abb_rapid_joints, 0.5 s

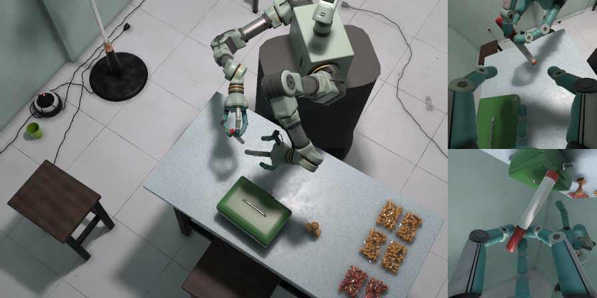R joints 68 -6 -61 102 -148 61 114, 428 312 958, 20 94 -26, -90 28 34, 17, tips 0 -23 147, 12 7 146, -12 7 145. L joints 138 11 106 126 34 121 73, 359 392 926, 61 -53 -59, -58 -80 12, 95, tips 0 56 147, 48 -28 147, -48 -28 147. Torso joints 168. Camera 627 1182 2678, -7 -43 -90, -98 20 -2
T_ROB_R: MoveAbsJ [68.5,-6.4,-60.6,102.2,-147.8,61.3,113.9], vmax, fine, tool0;
T_ROB_R: g_MoveTo 17.5;
T_ROB_R: Set_thumb [0.0,-23.0,146.5];
T_ROB_R: Set_index [12.1,6.6,145.6];
T_ROB_R: Set_middle [-11.6,6.8,145.4];
T_ROB_L: MoveAbsJ [137.6,11.0,106.4,126.4,34.0,120.8,73.0], vmax, fine, tool0;
T_ROB_L: g_MoveTo 94.9;
T_ROB_L: Set_thumb [0.0,55.7,146.6];
T_ROB_L: Set_index [47.8,-27.9,147.0];
T_ROB_L: Set_middle [-47.9,-27.6,146.7];
Set_torso [168.3];

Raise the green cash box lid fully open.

T_ROB_R: MoveAbsJ [64.5,-10.4,-69.5,90.6,-139.6,35.8,95.5], vmax, fine, tool0;
T_ROB_R: g_MoveTo 2.7;
T_ROB_R: Set_thumb [0.0,-17.6,144.6];
T_ROB_R: Set_index [10.1,3.3,144.4];
T_ROB_R: Set_middle [-10.8,3.4,144.3];
T_ROB_L: MoveAbsJ [137.6,17.9,101.8,132.0,47.7,109.3,48.2], vmax, fine, tool0;
T_ROB_L: g_MoveTo 95.3;
T_ROB_L: Set_thumb [0.0,55.5,146.6];
T_ROB_L: Set_index [47.5,-27.6,147.0];
T_ROB_L: Set_middle [-47.8,-27.4,146.6];
